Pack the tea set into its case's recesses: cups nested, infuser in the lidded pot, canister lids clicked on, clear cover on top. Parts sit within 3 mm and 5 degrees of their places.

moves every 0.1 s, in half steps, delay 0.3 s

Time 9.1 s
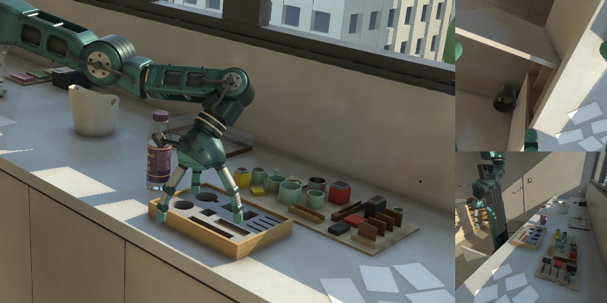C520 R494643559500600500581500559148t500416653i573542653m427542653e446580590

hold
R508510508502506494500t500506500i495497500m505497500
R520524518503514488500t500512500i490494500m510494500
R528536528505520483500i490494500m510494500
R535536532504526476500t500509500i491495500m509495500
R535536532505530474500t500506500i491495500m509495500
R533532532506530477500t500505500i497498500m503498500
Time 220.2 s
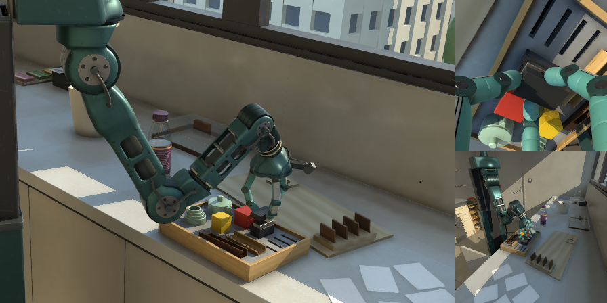C520 R535674627499600499430499429030t500480651i522513651m479512651e475658599

R500512500i484493493m516494493
R500512500i484494493m516494493
R500512500i484494493m516494493
R500512500i484494493m516494493
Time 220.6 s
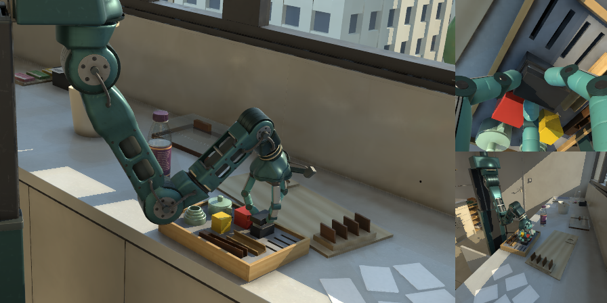C520 R535677627499600498431498428030t500480651i522513651m479512651e473659599

R500500500t500505498i484494493m516494493
Ri483494493m516494493
Ri483494493m516494493
Ri483494493m516494493
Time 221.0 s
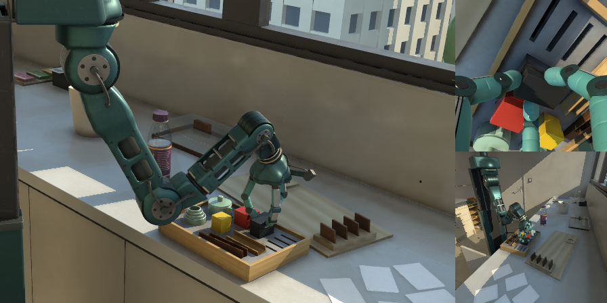C520 R535678627499600499431498428030t500480650i522513652m479512651e473659599

Ri483494493m516494493
Ri483494493m516494493
Ri483494493m516494493
R500504500i483494493m516494493
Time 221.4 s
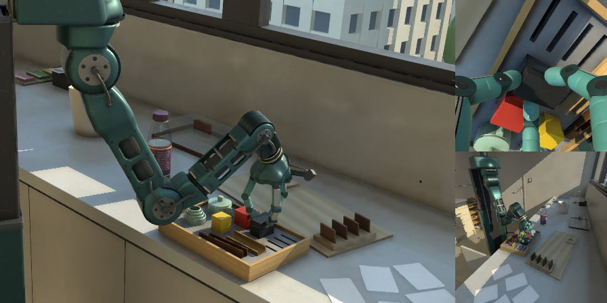C520 R535678627499600498431498428030t500480650i522513652m479512651e473659599

R500508500i483494493m516494493
Ri483494493m516494493
Ri483494493m516495493
Ri483494493m516495493
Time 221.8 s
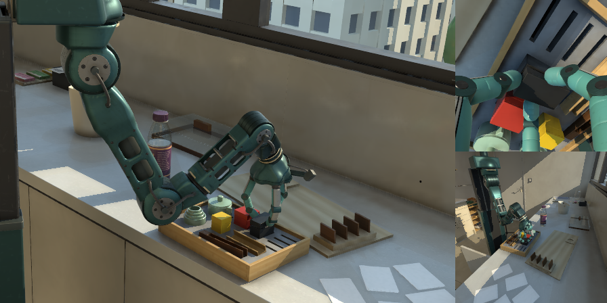C520 R535678627499600498431498428030t500480650i522513652m479512651e473659599

Ri483494493m516495493
Rt500495503i504502499m496502499
Rt500494503
Rt500493503
Rt500497501i504502499m496502499
Rt500501500i506503500m495503500
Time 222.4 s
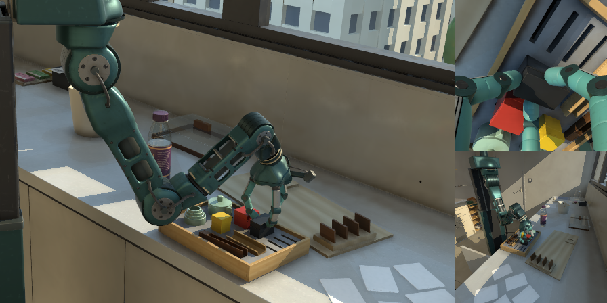C520 R535679627499600498431498428033t500478652i523513651m478513651e472659599

Rt500503499i505503501m494504501
Ri503502501m492505502
Rm492505502
Rm492505502
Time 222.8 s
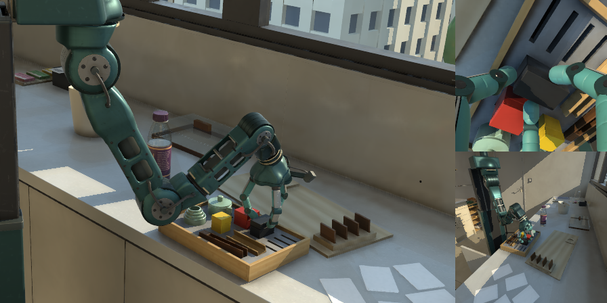C520 R535679627499600498431498428041t500474653i528516650m476514649e473659599

Rm492505502
Rm492505502
hold
Rm492505502
R497498503
R497486503
R494474499m492505502
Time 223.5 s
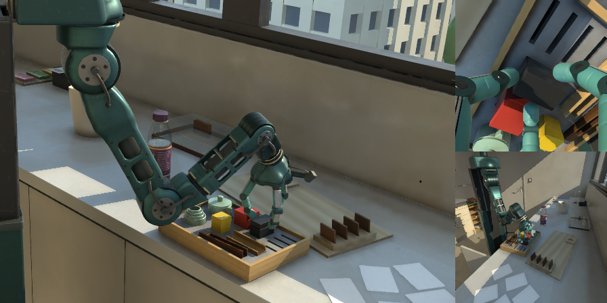C520 R535679627499600498431498428043t500476653i530518651m473515649e473659599

R488476492m493504502
R485486484m497502502
Ri500500501m502499501
Rm505497500
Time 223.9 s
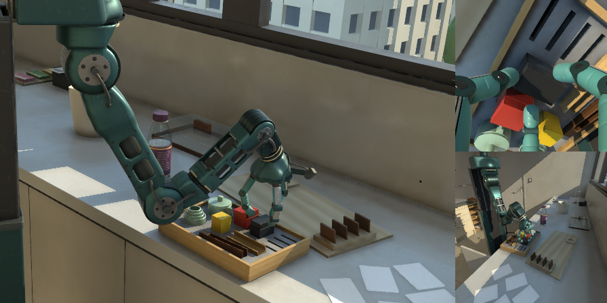C520 R534675627499600498431498428049t500476653i530518651m467519651e474659599

R500500500
R500500500
Rt500504500i498499500m502499500
Rt500509500i493496500m506496500
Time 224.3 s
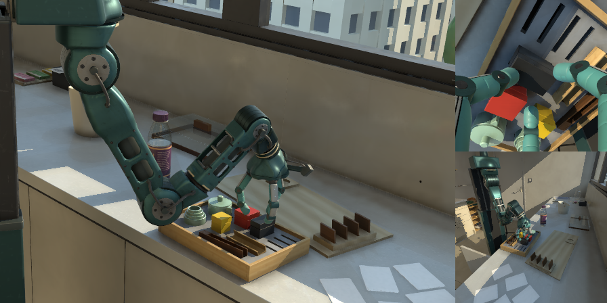C520 R533674625499600499431498428049t500476653i531518652m466519653e473659598

Rt500511500i490494500m510494500
Rt500506500i490494500m510494500
Rt500504500i490494500m510494500
Ri490494500m510494500
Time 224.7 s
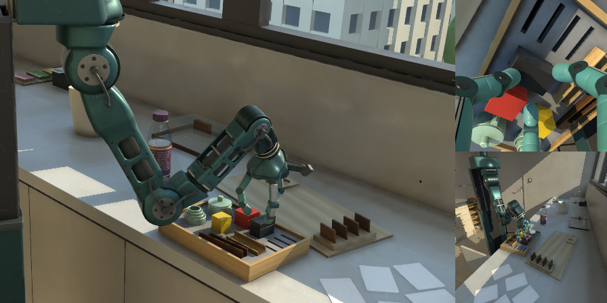C520 R533674625499600498431498428042t500480653i529517652m470517652e473659598

Ri493496500
Rt500505498i496498498m504497498
Rt500500499i498499500m502499500
Rt500501499i499499499m502499499
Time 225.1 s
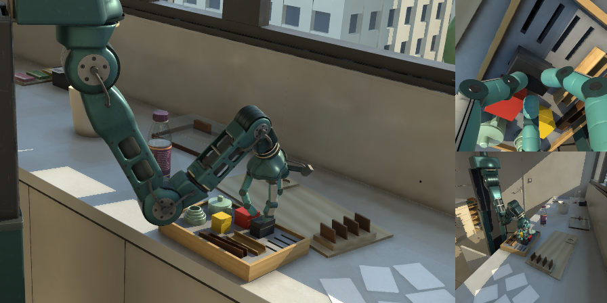C520 R533674625499600498431498428017t500487653i516509652m483510653e473659598

Rt500504498i493496497m507496497
Rt500510495i487493493m513492493
Rt500511494i486492491m515492491
Rt500495502i503502503m497502503
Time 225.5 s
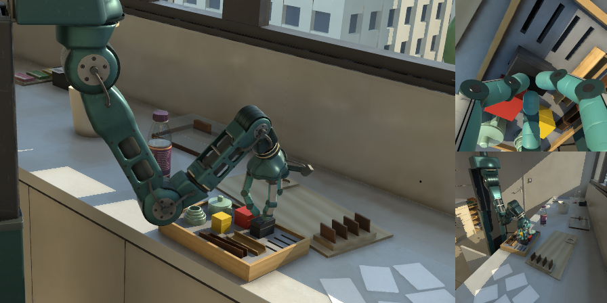C520 R533674625499600498431498428009t500489651i512507651m488507651e473659598

Rt500497502i503502502m497502502
R500506500t500498501i502501501m498501501
R500510500t500497501i502501502m498501502
R499512498
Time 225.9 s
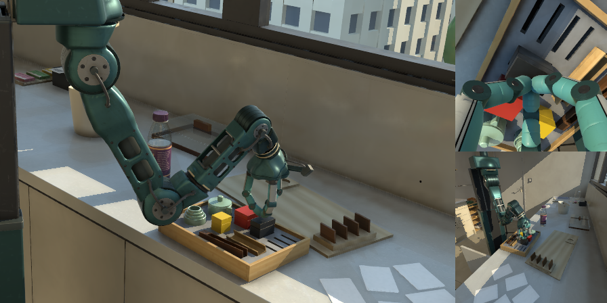C520 R533674625499600498431498428002t500491650i508505650m492505650e473659598

R499512498
R499514498t500498501
R499520498
R499524498t500498502
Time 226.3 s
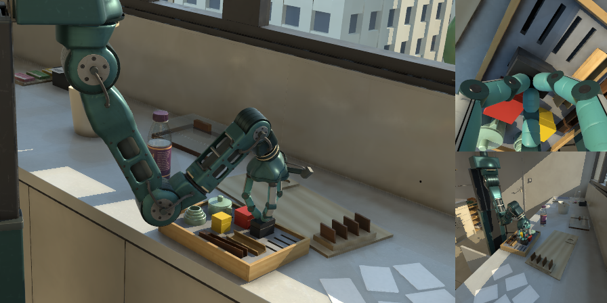C520 R533676625499600499431498428006t500489651i510506652m490506652e472659598

R496528498i501501501m499501501
R496532498t500497502
R497536497m498501502
R504502502500500500500t500496502i502501502
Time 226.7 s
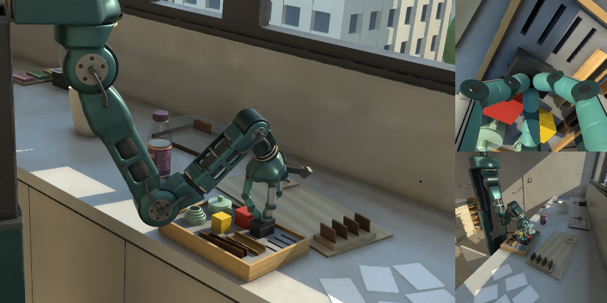C520 R533676625500600499431500428006t500489652i510506652m490506652e472660598

R503502500498500504500
Rt500497502
Rt500500501i499500500
Rt500500501
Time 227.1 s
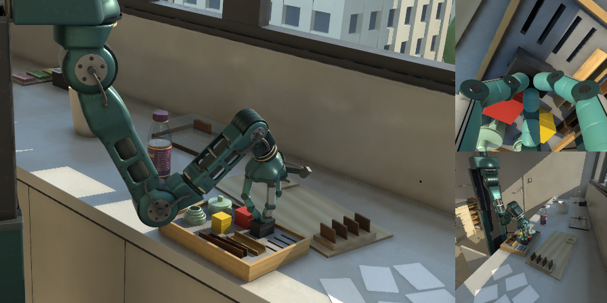C520 R533675625501600500431500428009t500487653i511506653m489506653e471660598

R499506498t500500499m500500499
Rt500499499i500500499m500500499
R515498503500502500500t500493499i505503499m494503499
R539488510502504499500t500487500i511506500m490506500
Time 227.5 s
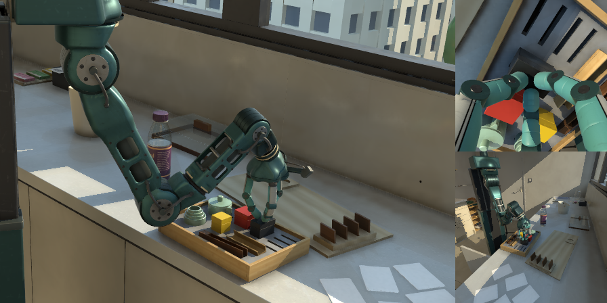C520 R533676625500600499431499428009t500487653i511506653m489506653e472660598

R570480520505506496500t500489500i510506500
R591480526505508493500t500495500i506504500m495503500
R601484529506510492500i502501500m498501500
R603490532506510492500t500501500
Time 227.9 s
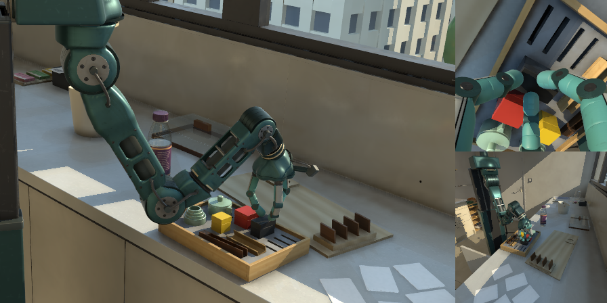C520 R541674627501600501429501429028t500476652i518511652m482511652e478656599

R606494532507510489500t500501500
R606496532507508489500
R606496532507508489500
R605496531507508489500
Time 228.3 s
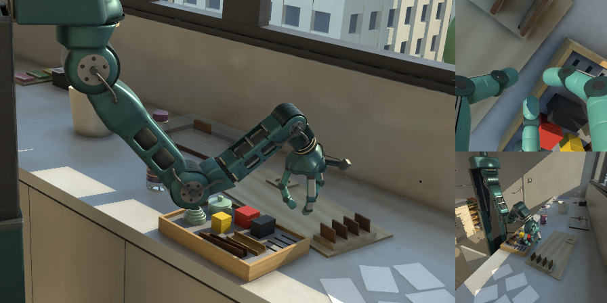C520 R562671634506600504425507435031t500476652i520512652m480512652e490647603

R601496529508508491500
R594496527508508491500
R575496522506506492500
R555496517505504493500
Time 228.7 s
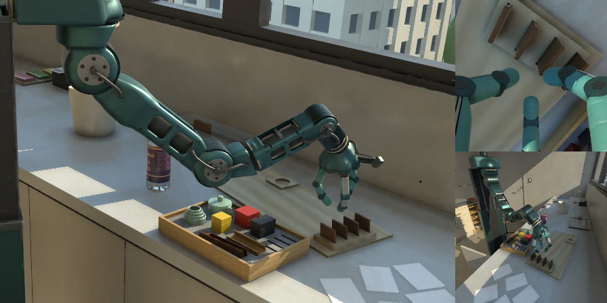C520 R584671640511599509422514439030t500477652i520512652m480512652e503634607

R532498510503504495500
R513498503
hold
hold
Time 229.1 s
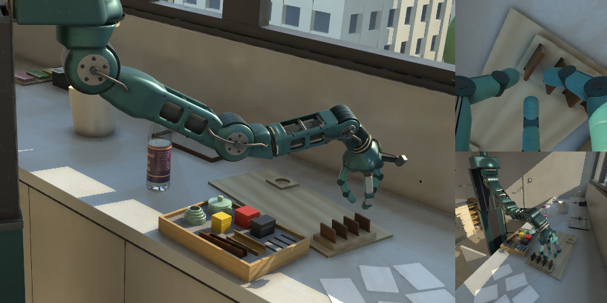C520 R596670644515598511420519443030t500477652i520512652m480512652e510621609

R501524502t500501500i499499500m501499500
R501546502500500497500
R501554502t500504499i495497498m506497498
R500546500t500502500i499499500m501499500
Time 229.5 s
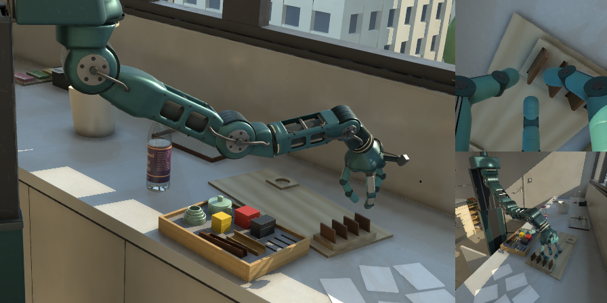C520 R597671644516598512420520443030t500477652i520512652m480512652e510622609

R500532500t500502499i498499499m502499499
R497528497t500506498i494496498m506497498
R497528500t500511495i488493495m511494495
Rt500511495i488493495m511493495
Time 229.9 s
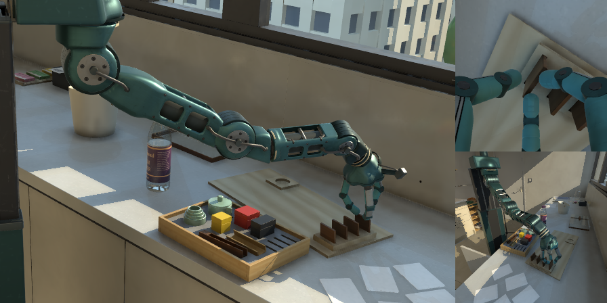C520 R597679644518598512420522443021t500479652i516509650m485509650e510622609

Rt500508497
Rt500492504i511507507m489506507
Rt500491505i514508508m487507508
Ri516509509m484509509
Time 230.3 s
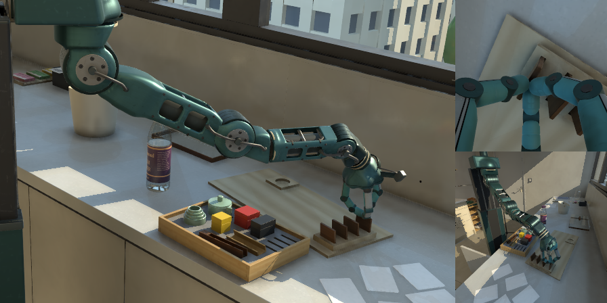C520 R597681644518598512420522444000t500490647i506503645m494504645e510622609

R503502500t500496502i506504503m494504503
Rt500499501i499500500m500500501
Rt500503500i495497499m505497499
Rt500505500i493496499m507496499
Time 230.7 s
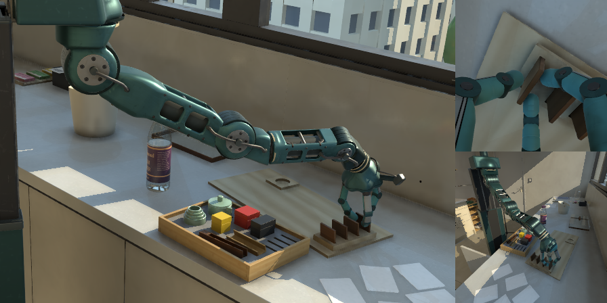C520 R597683644517598512420521443027t500481652i520511654m480511654e510622609

Rt500506500m507496499
Rt500505500i495497499m506497499
Rt500505500i495497500m505497500
Rt500501500i495497500m505497500
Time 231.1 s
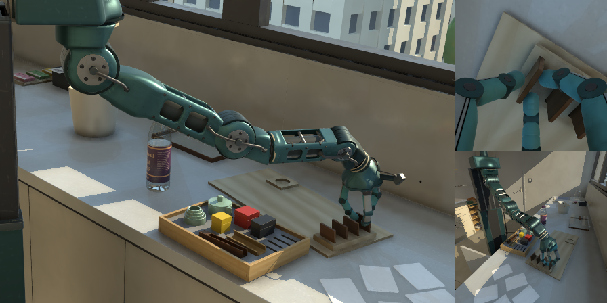C520 R597683644517598512420521443015t500485653i514508653m486508653e510622609

Ri495497500m505497500
Rt500500499i494497499m506496499
Ri494496499m506496499
Rt500507497i495497497m505497497
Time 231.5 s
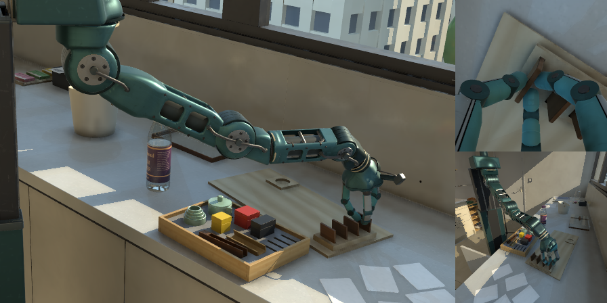C520 R597682644517598512420521443009t500485654i510506653m490506654e510622609

Rt500511495i491495494m509495493
Rt500515493i487492490m514492490
hold
hold
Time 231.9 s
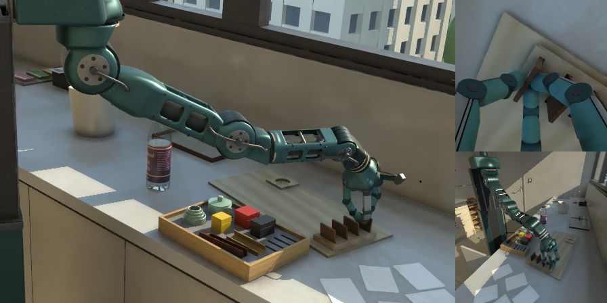C520 R597683644517598512420521443005t500485654i507504653m493504653e510622609

R500472500
R496444498
R479432486502498499500
R456436474500496500500
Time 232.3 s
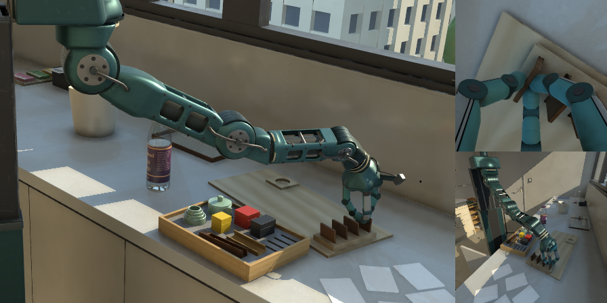C520 R597681644517598512420520443003t500485653i506503652m494504652e510622609

R434450461500494500500
R417472449500492500500
R402492440500490500500
R398500439500490500500
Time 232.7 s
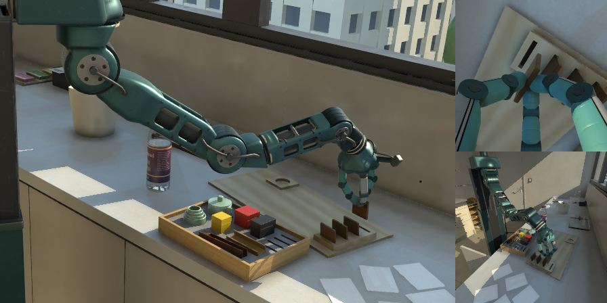C520 R589667639518598512422522441002t500486653i506503652m494504652e504633605

R397506437500490500500
R398510439501490502500
R398514439501492502500
R398514439501492502500
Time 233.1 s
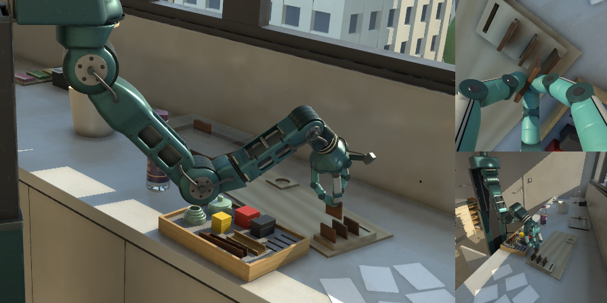C520 R568666627519597514426523436002t500486653i506503652m494504652e490649597

R402516440501492502500
R408520444
R424522454500496503500
R444524466
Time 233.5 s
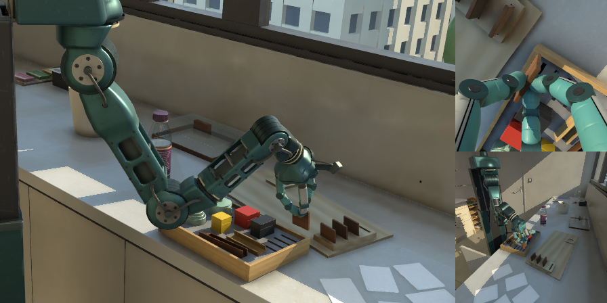C520 R548669614518597516430525433002t500486653i506503652m494504652e474659590

R468522480500498500500
R485512491
hold
R500500500500500503500
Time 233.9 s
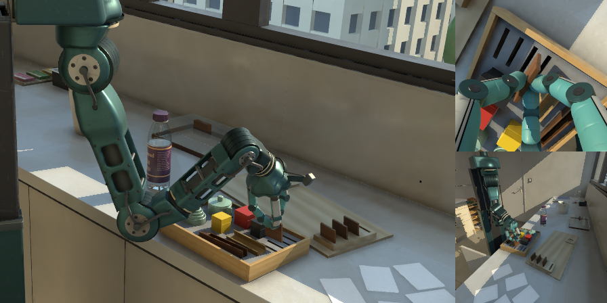C520 R535673606518597517431525432002t500486653i506503652m494504652e462664586

hold
hold
R501504502497500503500
R501508502492500506500
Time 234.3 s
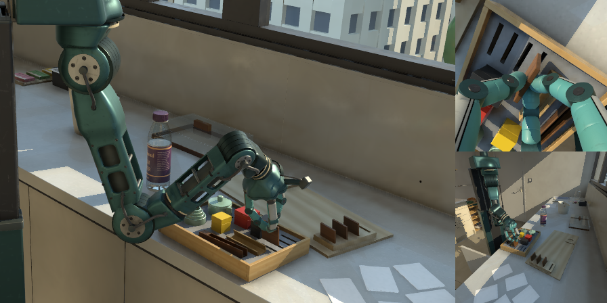C520 R535674606517597517431524431002t500486653i506503652m494504652e462664586

R501510502488500510500
R501510502486502511500
R501510502490502510500
R500512500
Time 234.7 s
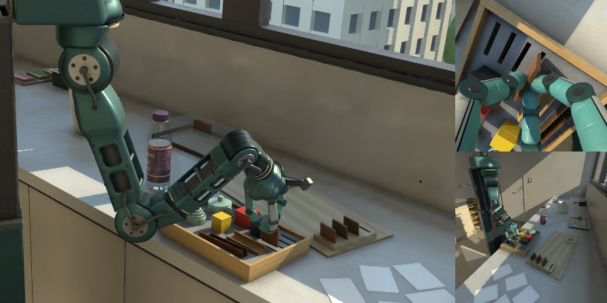C520 R535675606514598513431519431002t500486653i506503652m494504652e463664587

R500512500
R497514500
R498512501
R500512500
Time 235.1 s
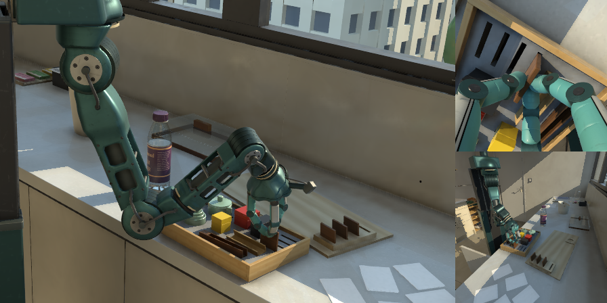C520 R535678606508599508429511430002t500486653i506503651m494503652e465663588

R500512500
R500512500
R500512500
R500512500
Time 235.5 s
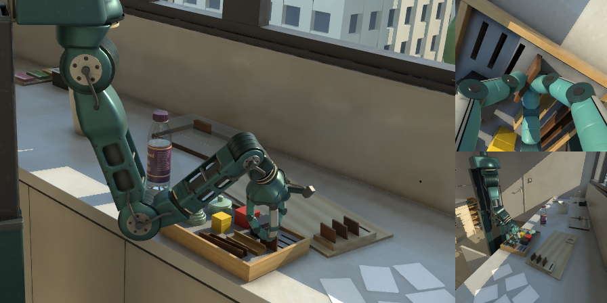C520 R535680606509599508429512430002t500486653i506503651m494503652e464663588

R500512500
R498510501
R500500500
hold
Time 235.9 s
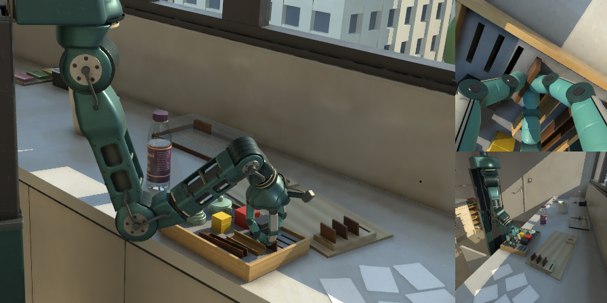C520 R535682606509599508429512430002t500486653i506503651m494503652e462664588

hold
hold
hold
hold
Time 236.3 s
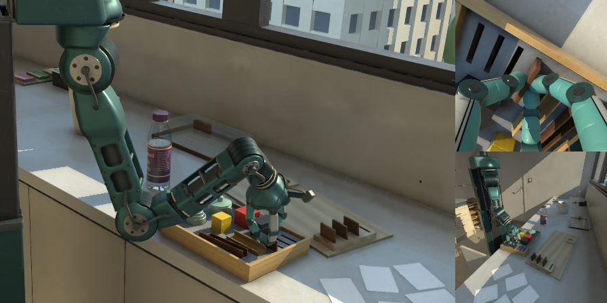C520 R535682606509599508429512430002t500486653i506503651m494503652e463664588

hold
R498504501
R498510501
hold
R498510501
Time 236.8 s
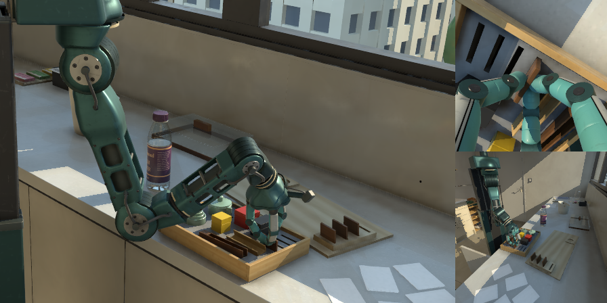C520 R535682606509599508429512430002t500486653i506503651m494503652e462664588

hold
hold
R498504501t500513494i490494493m511493492
R498500501t500506498i495497497m505497497
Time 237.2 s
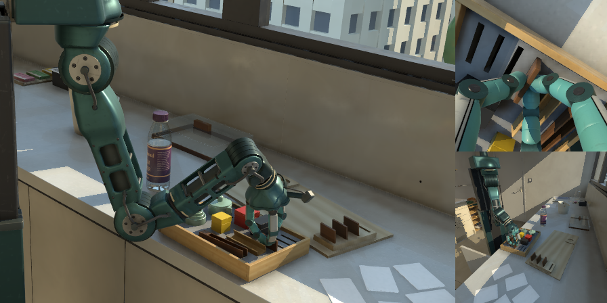C520 R535682606509599508429512430002t500486653i506503651m494503652e462664588

Rt500499500i499500500m499500500
R498494501t500499500i501500500
R501472502t500498500i501501500m499501500
R509448505t500499499i502501499m499501499
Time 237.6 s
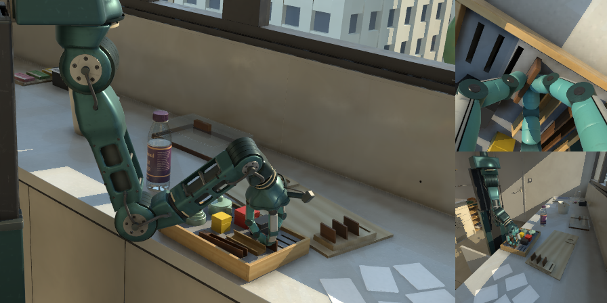C520 R535682606509599508429512430003t500485654i506504651m494504652e462664588

R539446522498500501500t500497499i503502499m497502499
R568460540495502504500t500491498i510506500m490506500
R590480553497504505500t500491499i512507501m488507501
R599494558497504505500t500495500
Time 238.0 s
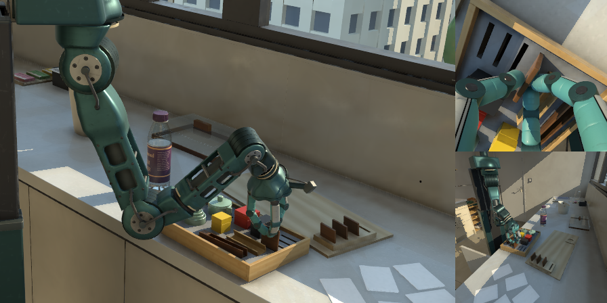C520 R536675607509599508429512430008t500483653i508505651m492505652e466663588

R601500560497504503500
R601500560497506503500t500501500i503502501m497502500
R599500558497508503500
R599500558497508503500
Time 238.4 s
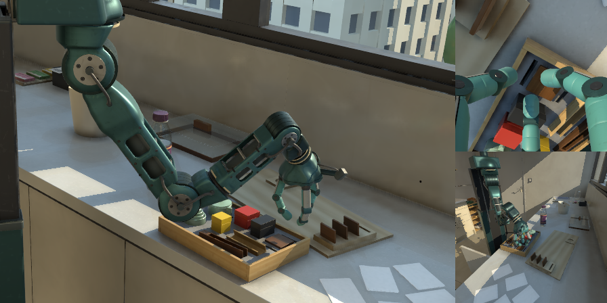C520 R557672620504600504427506432031t500475653i520511652m480511652e487651596

R594502555497506503500
R587502550497506500500
R571502540497506500500
R551500528
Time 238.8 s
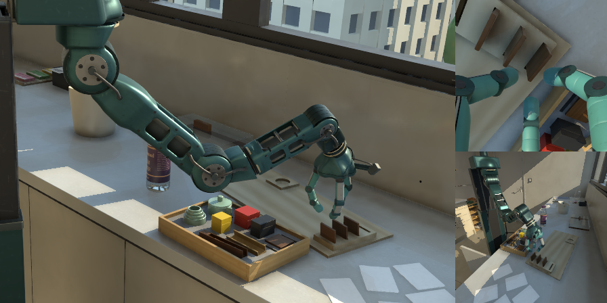C520 R578672632500600501423501436032t500475652i521512653m479512652e503634604

R527500514
R509500505500502497500
hold
hold
